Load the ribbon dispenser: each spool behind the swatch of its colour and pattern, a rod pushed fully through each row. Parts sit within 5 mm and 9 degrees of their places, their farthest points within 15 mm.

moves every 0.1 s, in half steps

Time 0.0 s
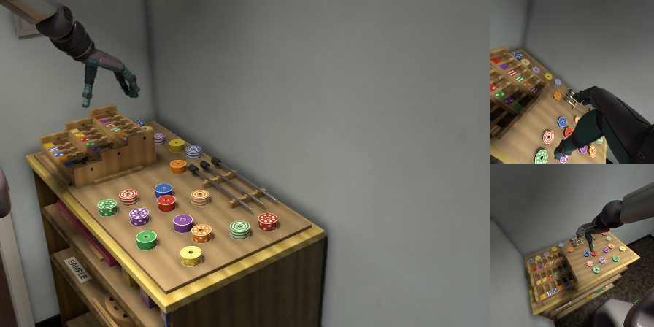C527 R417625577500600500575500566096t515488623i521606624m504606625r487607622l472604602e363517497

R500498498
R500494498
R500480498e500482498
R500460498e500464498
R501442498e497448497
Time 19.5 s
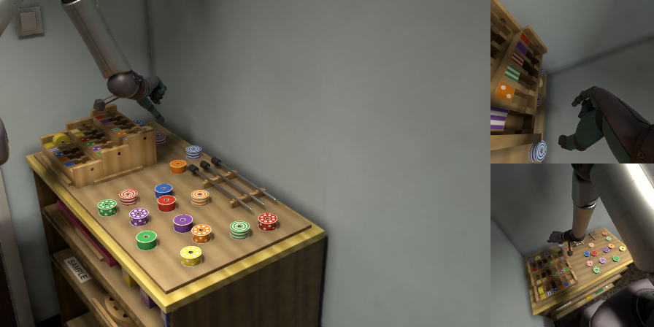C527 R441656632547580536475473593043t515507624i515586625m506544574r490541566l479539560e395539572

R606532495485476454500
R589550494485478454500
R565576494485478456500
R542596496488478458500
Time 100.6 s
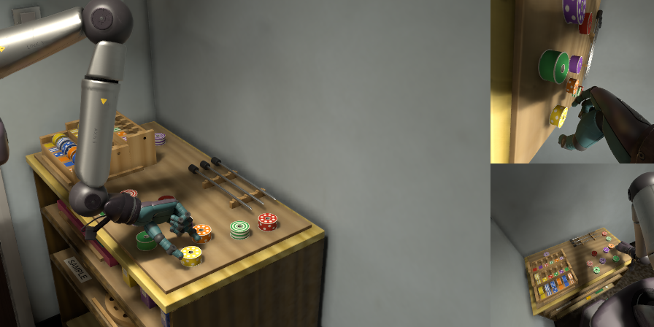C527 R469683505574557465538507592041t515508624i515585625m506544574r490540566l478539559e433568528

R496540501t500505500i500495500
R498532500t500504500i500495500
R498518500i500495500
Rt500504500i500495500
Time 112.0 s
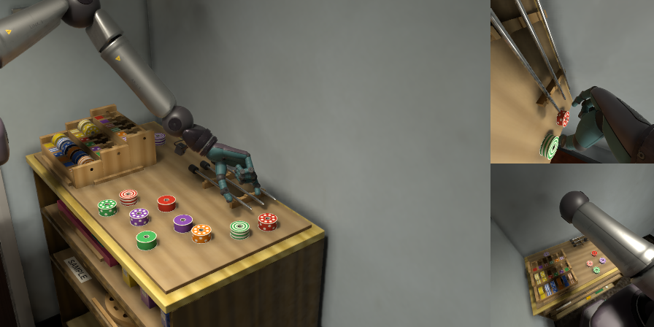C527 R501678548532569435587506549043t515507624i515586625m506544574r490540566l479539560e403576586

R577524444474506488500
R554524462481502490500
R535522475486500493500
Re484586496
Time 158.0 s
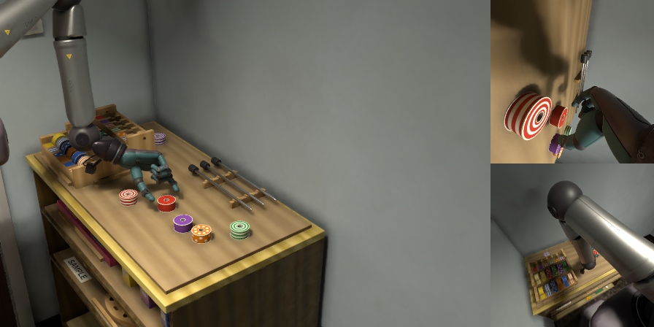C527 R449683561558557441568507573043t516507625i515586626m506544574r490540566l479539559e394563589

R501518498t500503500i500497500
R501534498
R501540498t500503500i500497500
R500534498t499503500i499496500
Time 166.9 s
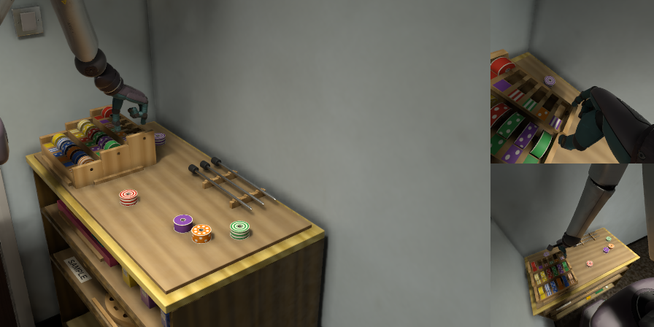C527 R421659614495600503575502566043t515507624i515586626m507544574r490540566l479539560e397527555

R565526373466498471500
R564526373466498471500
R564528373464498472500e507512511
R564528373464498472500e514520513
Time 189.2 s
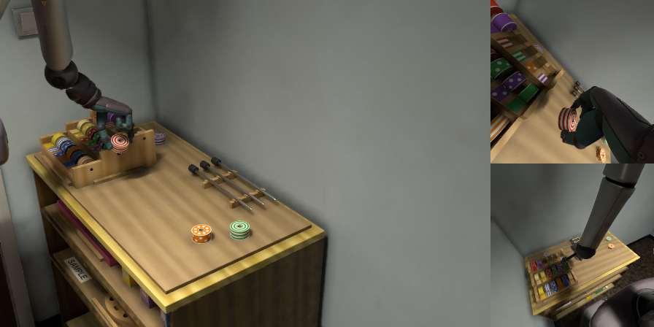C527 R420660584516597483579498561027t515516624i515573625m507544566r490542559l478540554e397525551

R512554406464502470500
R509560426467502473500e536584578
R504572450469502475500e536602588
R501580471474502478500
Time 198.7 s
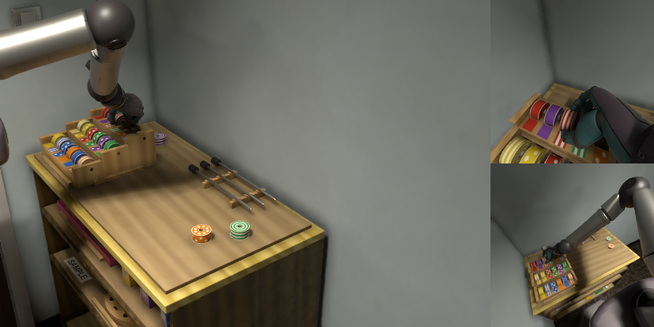C527 R409667643463583543576500565026t515517624i515574625m506544566r490541559l478541553e432570537

hold
Rt500503500i501497500
R500500498t500501500i500501500
R498498499t500498500i500502500
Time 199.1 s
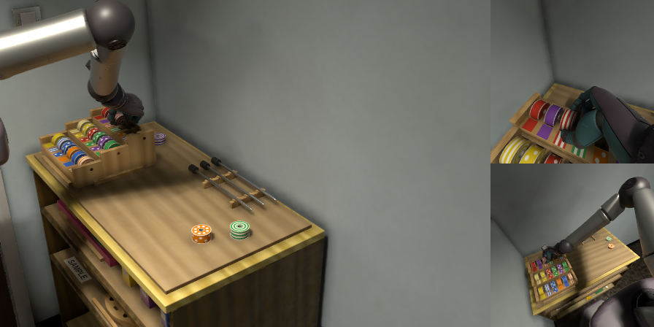C527 R409667643463583543576500565027t515517624i515574625m506544566r490541559l478541553e432571537

Rt500496500i500504500
R498496499t500489500i500511500m500500502r500500502l500500502
R500492498t500489500m500499505l501498503
R500480498t500494500m500500506l501498503
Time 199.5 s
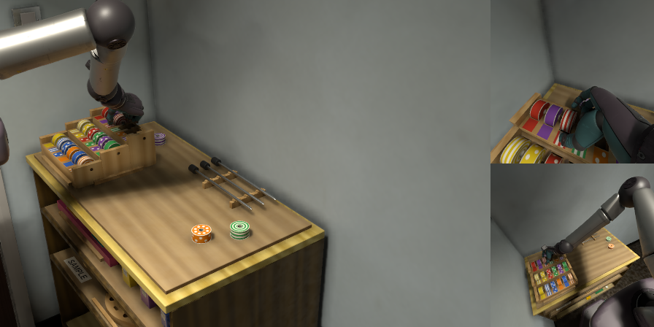C527 R409667643463583543576500565041t515508624i515584625m506544568r490541560l478540555e432570537

R500464498t500499500m500500505r500500502l501499503
R500442498m500500503r500500502
R501430496m500500502r500500502l500500502
R510436483495500497500r500500502l500500502
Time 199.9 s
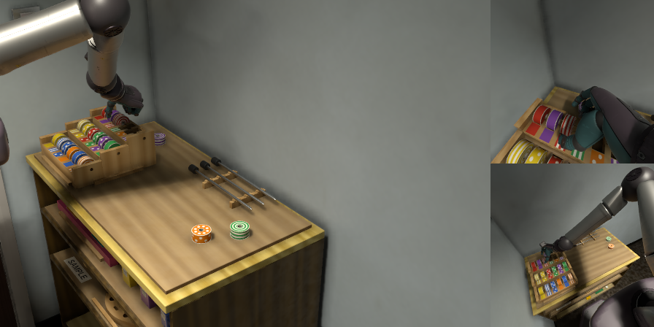C527 R409661643464583543576500565043t515507624i515586625m506543573r490541563l479539557e430562536

R524454465490500492500r500500502
R543474440480498486500r500500502
R560490419474498480500r500500502
R575502403467500475500e440404507
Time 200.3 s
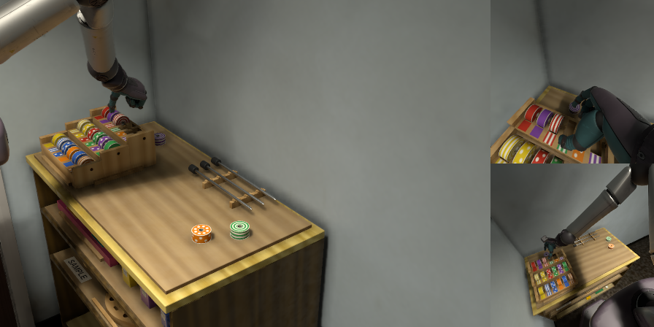C527 R414655637467587537576501565043t515507624i515586625m506544574r490541565l479539559e423547536

R583510393465500474500e437414513
R586514388462500472500e437426522
R588518388462500472500e441438529
R588520388462500470500
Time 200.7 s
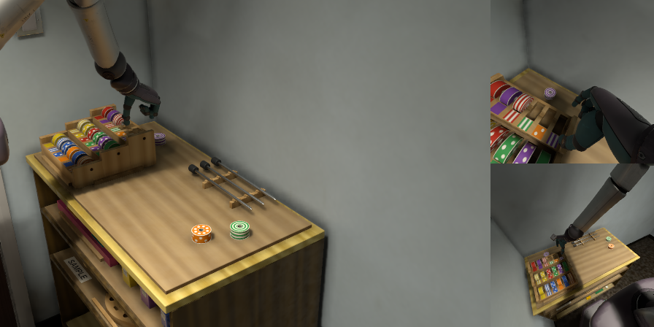C527 R429657617482597517576502565043t515507624i515586625m506544574r490541566l479539559e414535538

R586524388462500470500
R586526388462500470500
R586526388462500472500
R586528388462500472500
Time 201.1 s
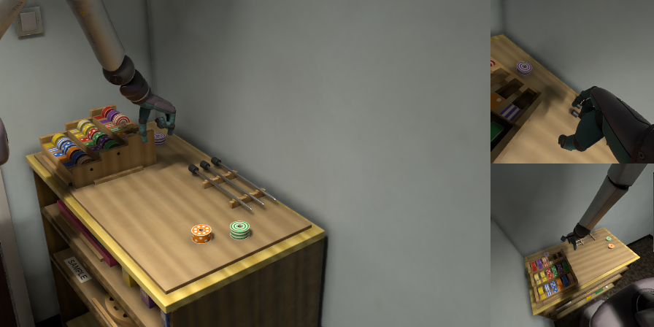C527 R443662599498600496576504565043t515507624i515586625m506544574r490541566l479539559e408531543

R586528388462500472500
R585530386462500470500e507520529
R586532388462500470500
R585534386462500472500
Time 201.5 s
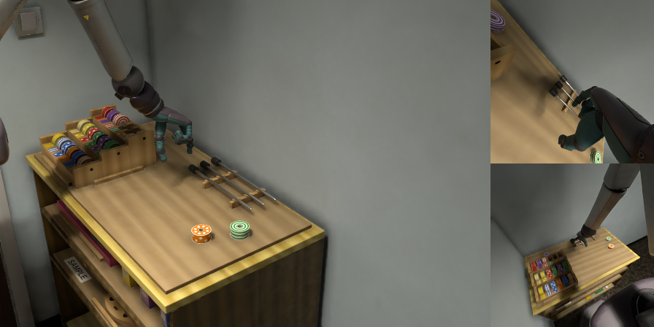C527 R458667580513596476577505564043t515507624i515586625m506544574r490541566l479539559e408533548

R584534389462500472500
R584534389462500472500
R584536389462500470500
R585536386464500470500e541566517
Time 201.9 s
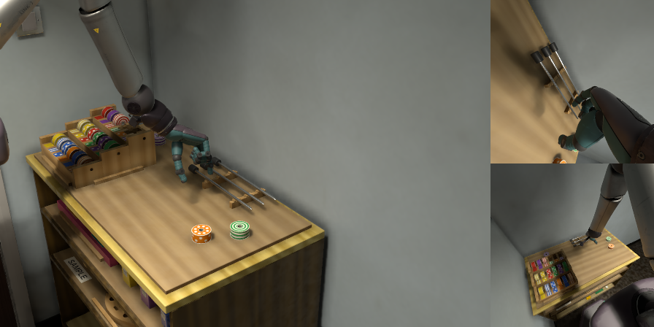C527 R472672562527586457578507562043t515507624i515586625m506544574r490541566l479539559e412541553

R584536389464500472500e544572510
R584536389464500472500
R581536394465500474500
R571532404467498475500
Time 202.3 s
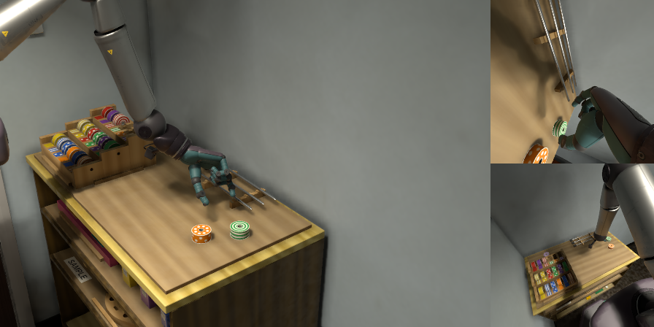C527 R486677544539571441579507561043t515507624i515586625m506544574r490541566l479539559e419552554

R558528420472498480500
R541526440480500484500
R527522458487500489500
R515516476
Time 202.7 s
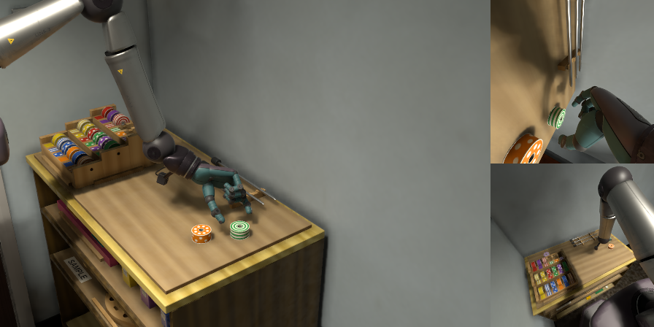C527 R495682533545559433579507560043t515507624i515586625m506544574r490541566l479539559e423563556

R508508490
hold
hold
hold
hold
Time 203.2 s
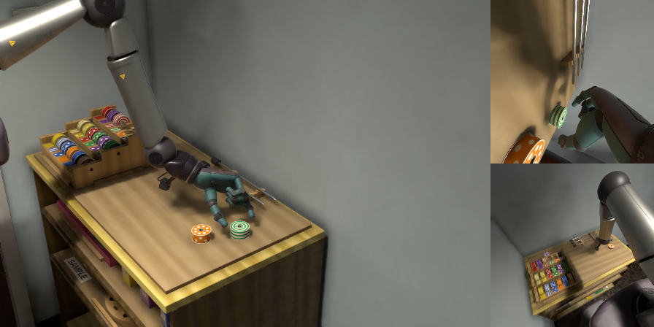C527 R496683531546557432579507560043t515507624i515586625m506544574r490541566l479539559e424565556

hold
hold
R498498500
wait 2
R498518500t500505500i500494500
R498534500
R498542499t500505500i500494500
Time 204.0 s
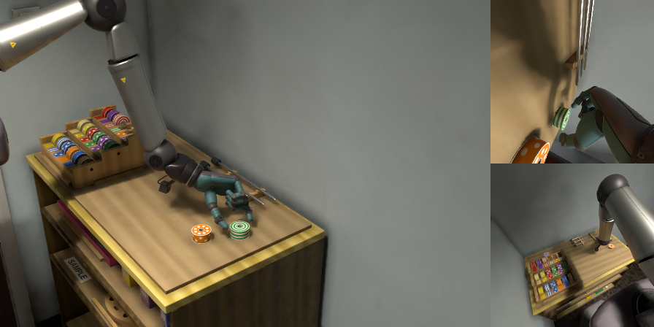C527 R496686532546557432579507560036t515511624i515581625m506544574r490541566l479539559e424567556

R500532498t500504500i500495500
R498520499t500504500i500495500
Rt500504500i500495500
Rt500504500i500496500
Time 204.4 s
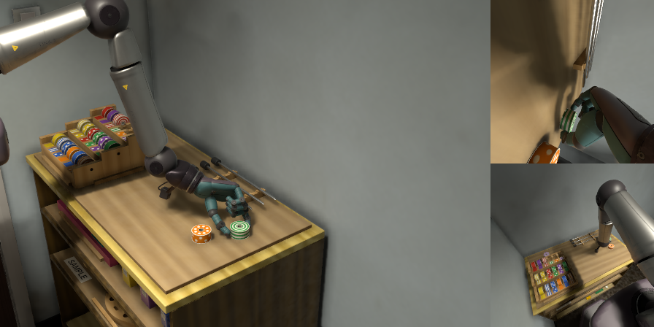C527 R496689532546557432579507560029t515515624i515575625m506544574r490541566l479539559e425571556

Rt500504500i500496500
Rt500504500i500496500
Rt500503500i500497500r500500499
Rt500505499i501495499m500500497r500500497l500501498
R500496498l501500497e502498493
R500484498t501507499i501493499m500500497r500500497l501500497
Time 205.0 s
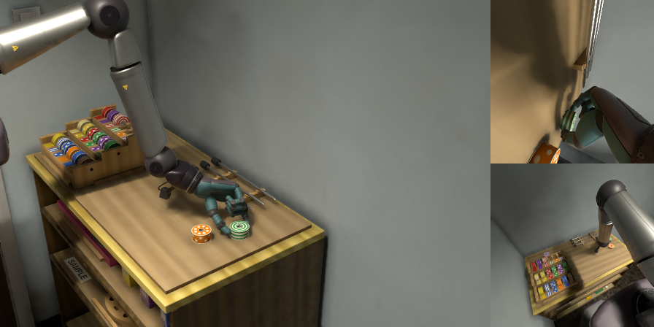C527 R496689532546557432579507560026t515517624i515573625m506544571r490541563l479539557e425571556

R498470500t500507500m500500497r500500497l501501498
R493460506502500501500m500500497l500501498
R485454516505500503500i500494499m500500497r500500497l500501498
R471456534510500508500
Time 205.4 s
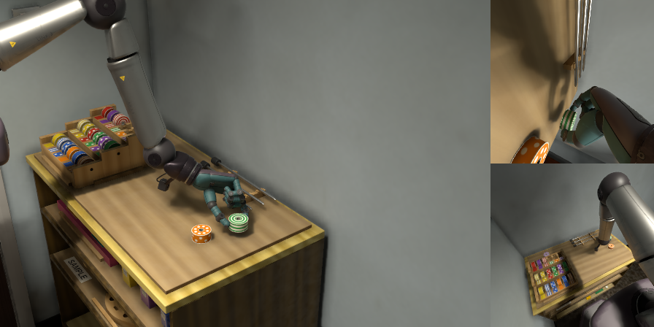C527 R495683533546559433579507560026t515517625i515573625m506544567r490541560l479540554e424565556

R458458554515500513500t501506499m500501498r500501498l500501499
R440458574523500517500
R427456590528500522500e462416495
R418454601532500523500e458414490
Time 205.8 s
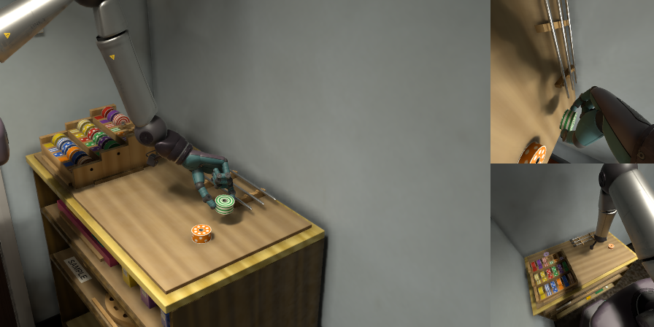C527 R485677545540571441579507561026t515517624i515573625m506545566r490541559l478541553e419554556

R415452605533500525500e454416489
R413452608533500527500e452422489
R414452610533500527500
R413452608533500527500
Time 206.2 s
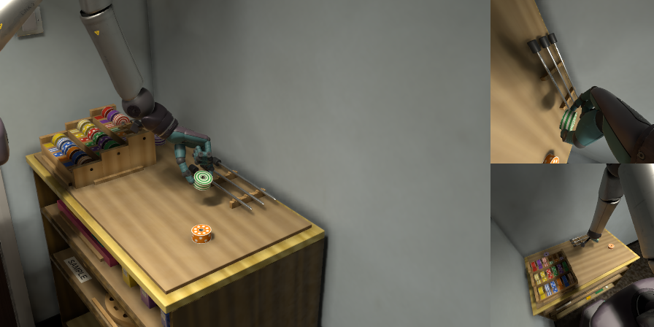C527 R471670563529585456578506563026t515517624i515573625m506545566r490541559l478541553e412541554

R413454608535500526500
R413454608535500526500
R413454608535500526500
R415454607533500527500
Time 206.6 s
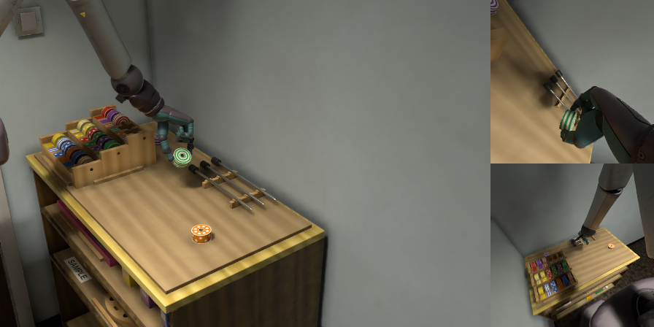C527 R457664581516595473577505564026t515517624i515573625m506545566r490541559l478541553e404532552

R413456608533500527500e469466485
R413456608533500527500
R413458608535500526500
R415460605535500526500
